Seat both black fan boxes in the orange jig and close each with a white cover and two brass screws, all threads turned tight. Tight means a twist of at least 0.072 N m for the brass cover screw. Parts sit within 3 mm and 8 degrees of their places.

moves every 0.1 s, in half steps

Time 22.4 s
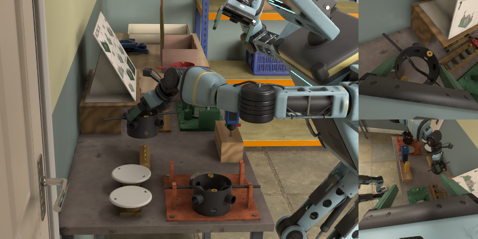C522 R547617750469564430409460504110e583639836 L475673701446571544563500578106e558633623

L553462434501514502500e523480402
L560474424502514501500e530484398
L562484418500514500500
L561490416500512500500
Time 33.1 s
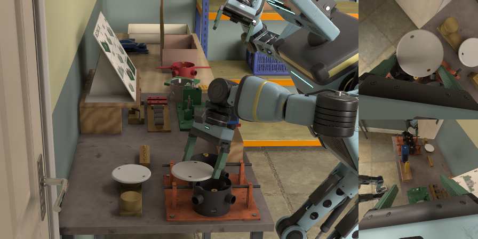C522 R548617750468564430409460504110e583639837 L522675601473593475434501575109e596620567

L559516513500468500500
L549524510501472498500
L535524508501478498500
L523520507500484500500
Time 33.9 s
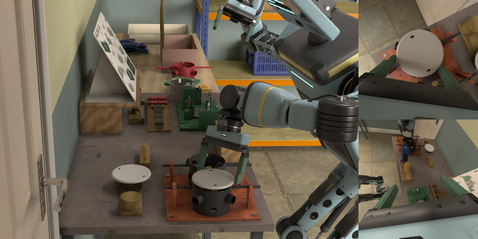C522 R548617750468565430409460504110e583639837 L533681604480593470418501558109e597623565

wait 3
L498502499
L499506498
L499508498
L499508498
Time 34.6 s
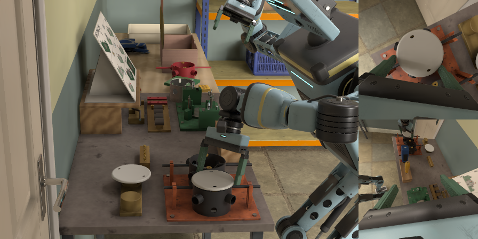C522 R548617750468564430409460504110e583639837 L532682604480593470419501558109e597623565

L501508498
L500508500
L500506500
L500506500
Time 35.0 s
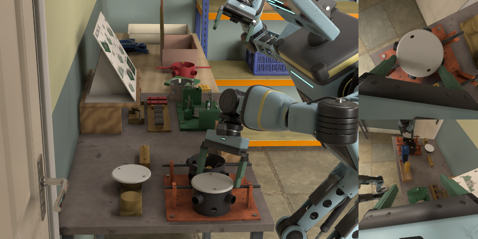C522 R548617750468564430409460504110e583639837 L532684603480593470419501558109e597624565

hold
hold
hold
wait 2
L500504500502500499510
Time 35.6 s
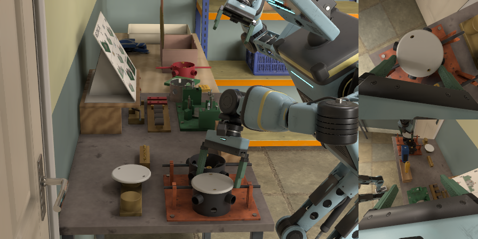C522 R548617750468564430409460504110e583639837 L532684603479593470419501558109e597624565

hold
hold
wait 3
L503498505
L506494508
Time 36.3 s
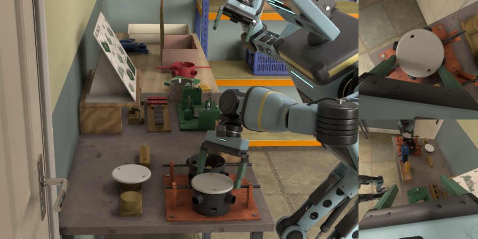C522 R548617750468564430409460504110e583639837 L533685604480594471418501558110e597624565

L507476511
L505460512500502500500e501478502
L492460514500512500500e496476507
L474468517500520500500
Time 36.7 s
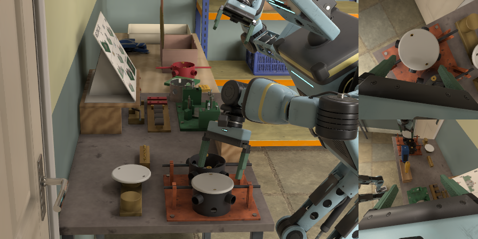C522 R548616750468564430409460504110e583639836 L533678606479593472421500561110e597621566

L451478523500528500500
L433484530500534500500
L421494535501536498500
L413502539500536500500
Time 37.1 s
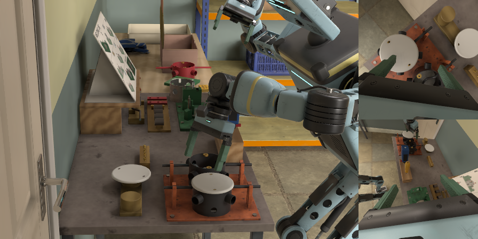C522 R548617750468565430409460504110e583639836 L520674612473594478437501578110e589620571

L409510540500536500500
L409518540500536500500e448506549
L410524542501536502500
L415528541501536502500
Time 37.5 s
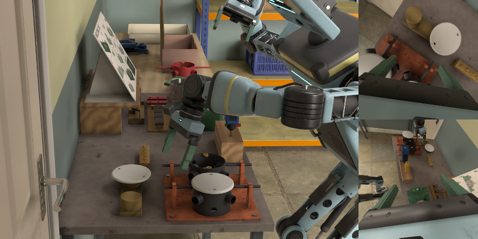C522 R548617750468565430409460504110e582639836 L500678621468594486460500592110e578622582

L422530539499534502500
L431530536499530502500
L446526528499522502500
L461518518499516502500
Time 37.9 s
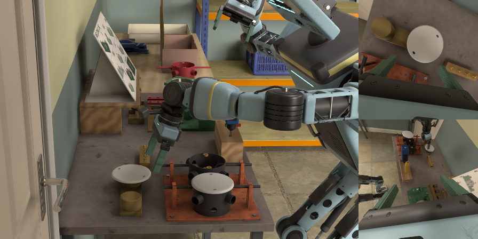C522 R548617750468565430409460504110e582639836 L485684629466594493481500598110e569627593

L478510510501510502500
L488506505
L495502503500502500500
hold
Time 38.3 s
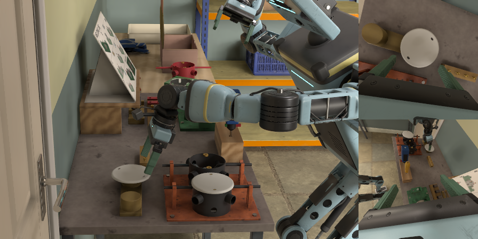C522 R548617750468565430409460504110e582639836 L482685630465593495486500599110e568629595

hold
hold
hold
L498510499
L496520499
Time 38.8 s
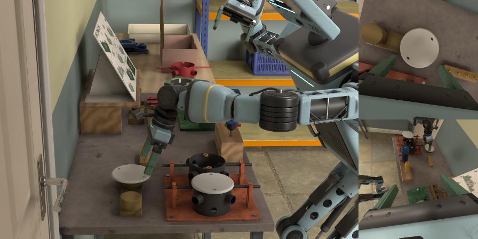C522 R548617750468564430409460504110e582639836 L481686630465593495486500599110e568629595

L495528496
L493528496
L490526497
L490520499
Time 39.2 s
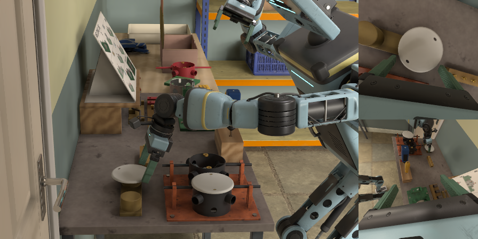C522 R548617750468564430409460504110e582639836 L480692630465593495486500599110e567632597

L488512498
L486506498
L490504499
L492502500
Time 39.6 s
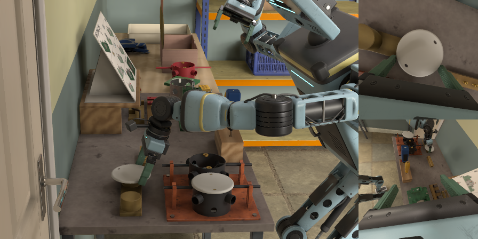C522 R548617750468564430409460504110e582639836 L477693629465593495486500599110e566634599

hold
hold
hold
L500500500500500500496
L500500500500500500497
L500500500500500500497
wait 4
L500494500500500500495
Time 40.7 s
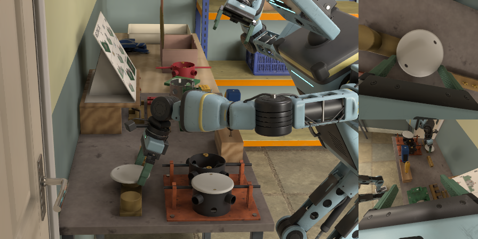C522 R548617750468564430409460504110e582639836 L477693629465593495486500599109e565634599

L500484500
L500468500
L502458501
L511456499500510500500
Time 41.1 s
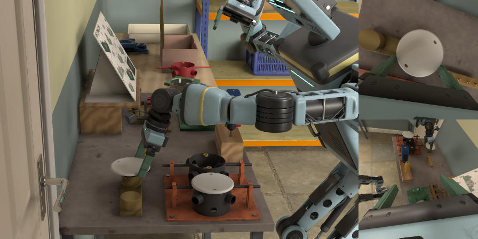C522 R548617750468564430409460504110e582639836 L477686630464593495487500599109e566631599

L523460501500522500500
L538462497500530500500
L552464499500534500500
L565470498500536500500
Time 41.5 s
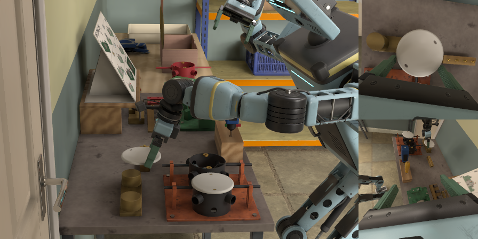C522 R548617750468564430409460504110e582640836 L487679629464593503510500599109e571627590

L571476498500536500500
L576482498500538500500e551490440
L580486499501538498500e554490443
L582490499501536498500
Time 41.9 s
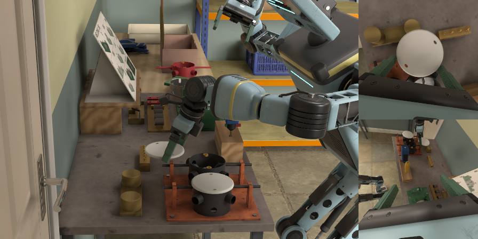C522 R548617750468564430409460504110e583639836 L503675629466593513538501593109e582625577

L584492500501536498500
L584498498500536500500
L584506498500536500500
L575518499501534498500
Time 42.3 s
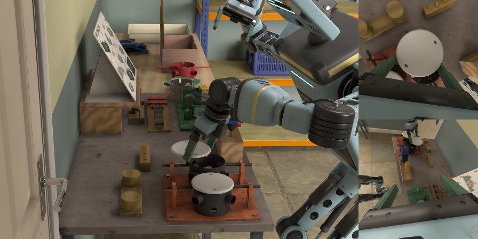C522 R548617750468564430409460504110e583639837 L522675629470593521561501579109e594626567

L561526499501530498500
L542526498501522498500
L528524498500516500500
L515516498500510500500e512500493
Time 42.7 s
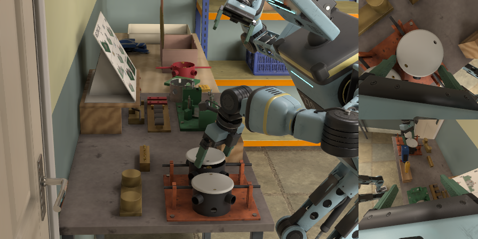C522 R548617750468564430409460504110e583639837 L530680628475593526573501569109e601630563

L506508500
L502502501
hold
hold
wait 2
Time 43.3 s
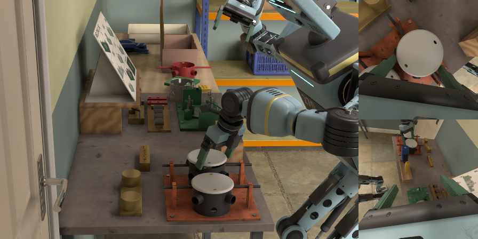C522 R548617750468565430409460504110e582640836 L531681628475593526573501568109e601629562

L501502498
L501506498502502501500
L502508499
L501508498
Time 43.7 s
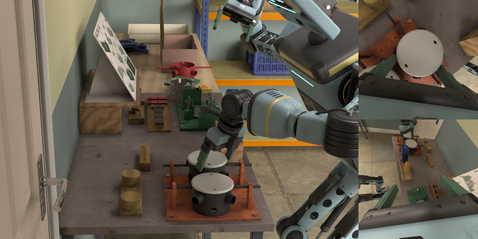C522 R548617750468565430409460504110e582640836 L531682628475593527574500568109e602630562

L501508498
L500508500
L500508500
L500506500
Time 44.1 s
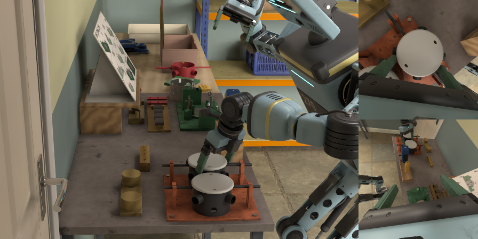C522 R548617750468564430409460504110e582640836 L531684628475593527574500568109e602631562

hold
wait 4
L500504500498500499510
hold
hold
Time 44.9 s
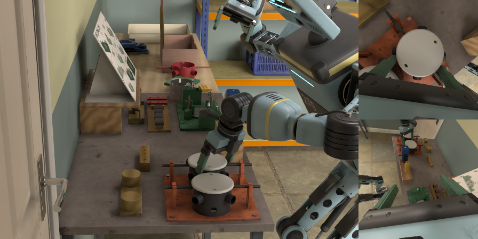C522 R548617750468565430409460504110e582640836 L531684628475593527574500568110e602631562

hold
L500498500
hold
hold
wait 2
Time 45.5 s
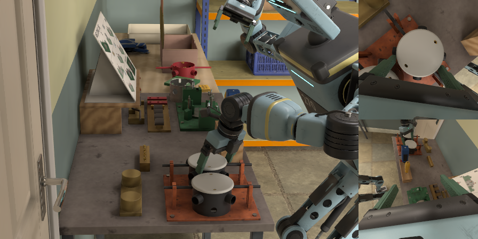C522 R548617750468564430409460504110e582640836 L531684628475593527574500568110e602631562

L503500497
L507496492
L509478490
L507458492502498501460
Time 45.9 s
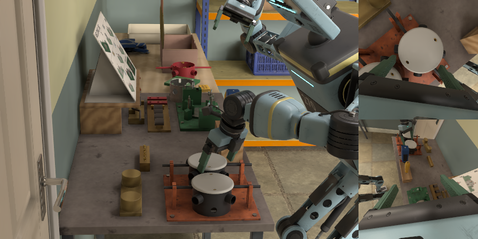C522 R548617750468565430409460504110e582640836 L532681626475593527573500568110e604630561

L495458503503494503460
L480468517505488506460
L455476532507482506460
L434482545508478509460
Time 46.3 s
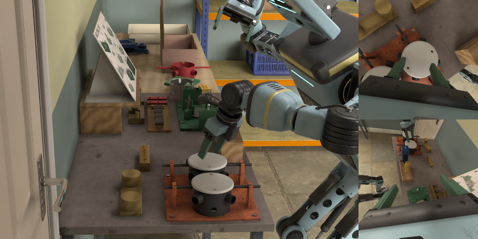C522 R548617750468565430409460504110e582640836 L526674631468591527566500575056e601628563

L422492552508478509460e439492538
L418502553506478508473e434494545
L416510552505478510500e435500550
L418520551505480510500
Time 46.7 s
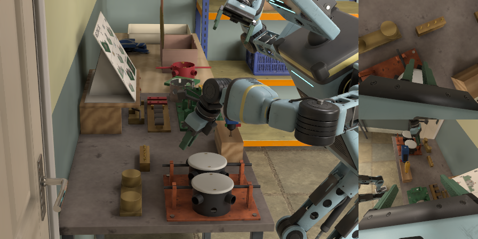C522 R548617750468565430409460504110e582639836 L508675642459587526553500585021e587627572

L420528551505480510500
L423534550505480510500
L431538544503482509500
L442538535504484507500
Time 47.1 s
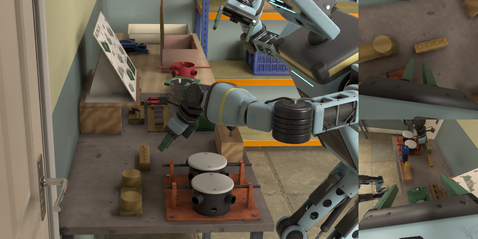C522 R548617750468565430409460504110e582639836 L492682652450584522541500591021e575631584

L455534526502486507500
L467524519501490504500
L481514513
L490508505501498502500
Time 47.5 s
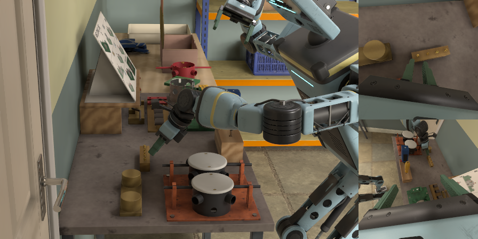C522 R548617750468565430409460504110e582639836 L486687656447582520535500594021e570635591

hold
hold
hold
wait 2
L493502502
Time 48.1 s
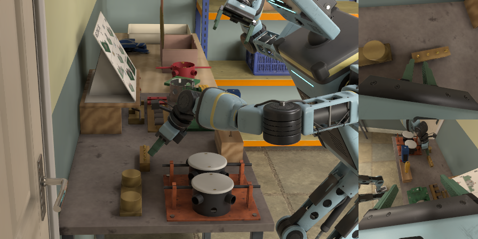C522 R548617750468564430409460504110e582640836 L486687656446582520535500594021e570636591

L484506504
L477510508
L474514509
L477516506
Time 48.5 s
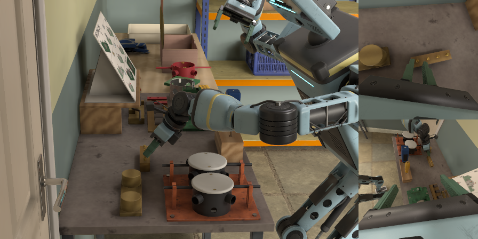C522 R548617750468565430409460504110e582639836 L481689657446582520535500594021e568637595

L484518506
L489516503
L493512502
L498506501
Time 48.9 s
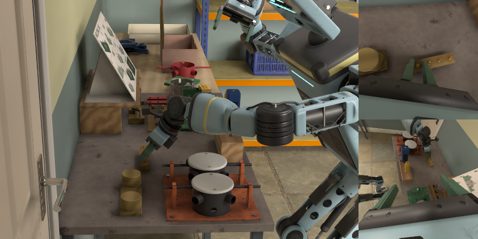C522 R548617750468565430409460504110e582639836 L478693658446582520535500594021e566639598

hold
hold
L500500500500500500479
hold
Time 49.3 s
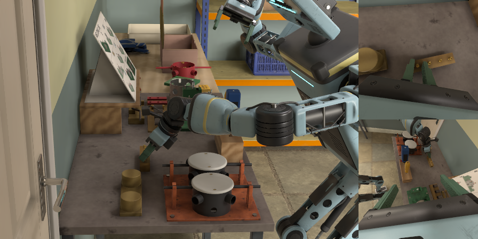C522 R548617750468565430409460504110e582639836 L478693658446582520535500594013e566639598

hold
hold
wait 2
L500494500
L500486500
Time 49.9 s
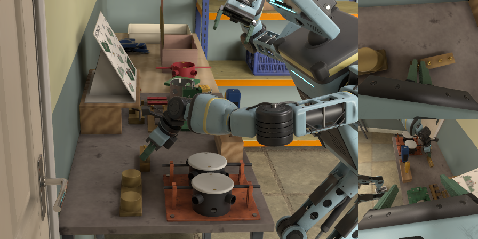C522 R548617750468564430409460504110e582640836 L478693658446582520535500594008e566639598

L500476500
L501468496500498500500e499476498
L508464486500494500500
L519458470500490500500
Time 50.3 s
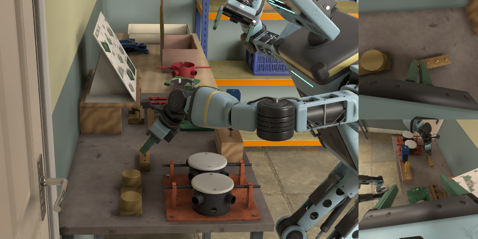C522 R548617750468564430409460504110e583639836 L479686657446582519533500594008e567635596

L534452448500486500500
L547450426500482500500
L556456417500482500500
L561466414501482498500
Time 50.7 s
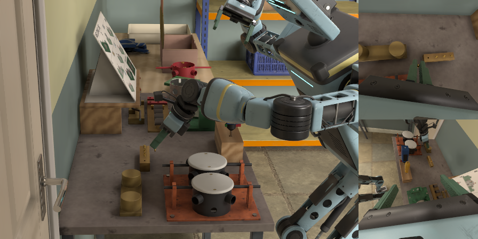C522 R548617750468564430409460504110e582639836 L489676643443581512521500598008e576629583

L562472412501482498500e564480433
L564478412501482498500e569482437
L567484414498482499500e575488439
L569490414498482499500
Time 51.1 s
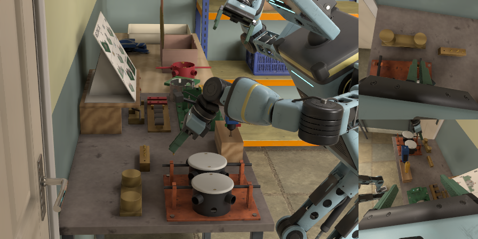C522 R548616750468564430409460504110e582639836 L503671624442582505508500600008e591626569

L571496415501482498500
L573498415501482498500
L575504416500480500500
L574508420500480500500e591504462
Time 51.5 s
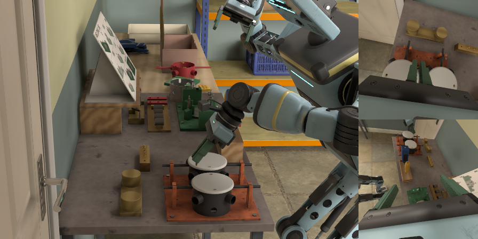C522 R548617750469564430409460504110e582640836 L519670606442582497494500600008e609628559

L568514426501482498500
L559516434499484498500
L546516449498488499500
L534512464500492500500
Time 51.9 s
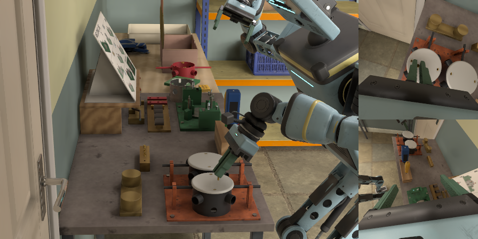C522 R548617750468564430409460504110e582639836 L532673592443582490482500598008e626630554

L521508479500494500500
L510506488
hold
hold
